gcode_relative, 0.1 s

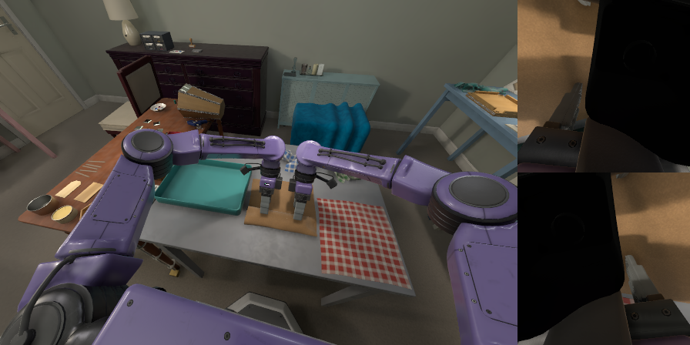R 461 -46 34, -44 -1 -90, 90 3 -44, 63. L 457 70 34, -44 -2 -90, -90 -3 44, 63. Base. Camera 127 18 590, 64 15 -75, 23 -97 0

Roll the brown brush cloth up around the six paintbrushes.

T1 G91 G1 X1.6 Y0.3 Z5.4 A0.1 B-2.7 C0.0 S63.4
T2 G91 G1 X1.6 Y0.4 Z5.4 A0.2 B-2.7 C0.0 S66.0
